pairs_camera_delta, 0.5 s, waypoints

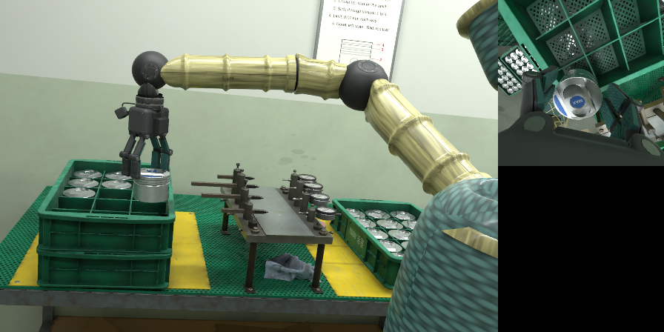R -243 8 1260, -10 97 24, 55 -14 82, 83. Camera 1368, 11 -97 -23

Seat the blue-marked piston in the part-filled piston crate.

position x=-3 y=+10 z=+3 rotation rx=-0.2 ry=+1.0 rz=+0.3 grip=-10
